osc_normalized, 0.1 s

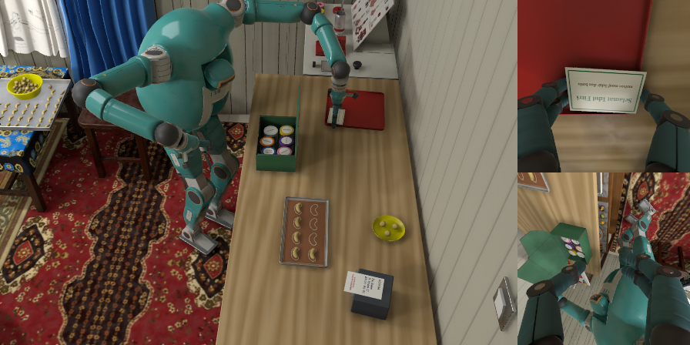R 335 -381 252, -3 61 -79, -79 -50 -35, 52, tips 0 -35 146, 12 34 147, -12 34 147. L 516 294 20, 0 1 -100, 37 -93 -1, 96, tips 0 59 146, 12 -55 147, -12 -55 147. Base. Camera 1277 -1428 1573, -39 58 -71, 83 55 0

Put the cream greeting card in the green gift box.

[0.000, 0.000, 0.000, 0.000, 0.000, 0.000, 0.17, 0.000, 0.000, 0.000, 0.000, 0.000, 0.000, 0.000, 0.000, 0.000, 0.000, 0.000, 0.000, 0.000, 0.000, 0.000, -0.57, 0.000, -0.025, 0.000, 0.000, -0.021, 0.000, 0.000, -0.020, 0.000, 0.000, 0.000, 0.000]
